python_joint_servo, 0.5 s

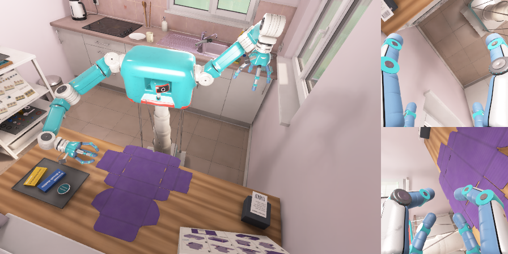R joints 53 49 -51 58 142 -76 121, 543 -226 1024, -4 93 -37, -56 -33 -76, 39, tips 0 -27 123, 26 0 123, 0 26 123, -26 0 123. L joints -1 142 20 72 -40 115 -86, 306 468 1431, 0 0 -100, 0 -100 0, 126, tips 0 73 123, 73 0 123, 0 -73 123, -73 0 123. Torso joints 533. Base. Camera 1042 237 1840, -69 0 -72, -10 99 10
right.servo_j([0.925, 0.862, -0.896, 1.004, 2.471, -1.327, 2.116])
right.gripper.move(0.039)
right.move_thumb(0.000, -0.027, 0.123)
right.move_index(0.026, 0.000, 0.123)
right.move_middle(0.000, 0.026, 0.123)
right.move_ring(-0.026, 0.000, 0.123)
left.servo_j([-0.022, 2.482, 0.353, 1.252, -0.701, 2.012, -1.502])
left.gripper.move(0.126)
left.move_thumb(0.000, 0.073, 0.123)
left.move_index(0.073, 0.000, 0.123)
left.move_middle(0.000, -0.073, 0.123)
left.move_ring(-0.073, 0.000, 0.123)
torso.move(0.533)
base.move(0.000, 0.000, 0.000)

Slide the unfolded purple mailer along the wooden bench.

right.servo_j([0.891, 0.887, -0.909, 1.014, 2.478, -1.223, 2.267])
right.gripper.move(0.040)
right.move_thumb(0.000, -0.027, 0.124)
right.move_index(0.027, 0.000, 0.123)
left.servo_j([-0.021, 2.481, 0.353, 1.253, -0.701, 2.012, -1.501])
